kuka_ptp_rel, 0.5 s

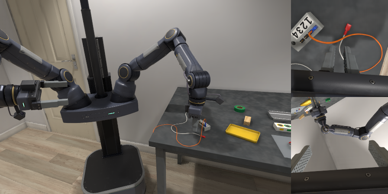R joints 17 36 15 87 49 86 75, 471 -74 268, -21 97 -14, -95 -17 25, 110. L joints 47 41 35 83 133 -63 54, 492 429 34, 0 -1 -100, 79 -61 0, 16. Torso joints 468. Camera 1039 102 445, -91 18 -38, 22 97 -6

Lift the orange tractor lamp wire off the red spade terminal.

L: PTP_REL {A1 -0.03, A2 0.13, A3 -0.08, A4 -0.04, A5 -0.05, A6 0.10, A7 0.02}
